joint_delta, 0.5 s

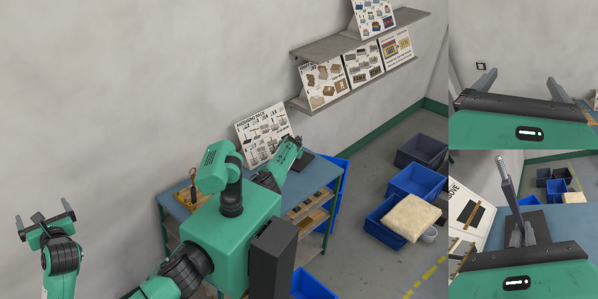R joints 57 76 -124 38 45 -30 -57, 294 -1065 77, -3 -87 -50, -100 4 0, 8. L joints 46 69 34 125 -89 86 19, 385 439 743, 94 -34 -7, -34 -94 -1, 110. Torso joints 727. Base. Camera -490 754 1519, 48 -64 -59, -81 -59 -1

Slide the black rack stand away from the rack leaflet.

R553568519649397420547493 L498495508497500506495500 B500500500
